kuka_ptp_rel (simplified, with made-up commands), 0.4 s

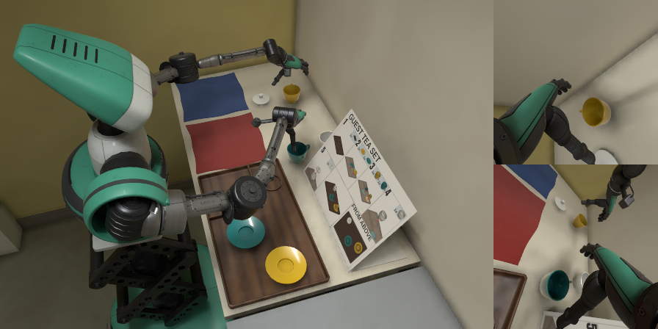R joints 73 -2 -73 60 57 -54 -16, 577 165 122, 25 -7 -97, 34 94 2, 96, tips 15 -28 114, 21 122 114, 4 122 115, -12 123 111, -29 119 91. L joints 71 44 -59 48 46 -55 12, 672 488 117, -5 26 -97, -98 -18 0, 96, tips 15 29 113, 21 -122 113, 4 -122 115, -13 -123 111, -29 -119 90. Torso joints 284. Base. Camera 193 -805 1142, 13 65 -75, 96 -26 -5

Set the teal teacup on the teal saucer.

R: PTP_REL {A1 -0.22, A2 1.09, A3 0.20, A4 1.26, A5 0.14, A6 -0.02, A7 0.05}
L: PTP_REL {A1 0.03, A2 0.19, A3 -0.24, A4 1.29, A5 -0.69, A6 -0.73, A7 1.06}
SET_base({forward 0.0, left -9.4, turn_left 0.00})
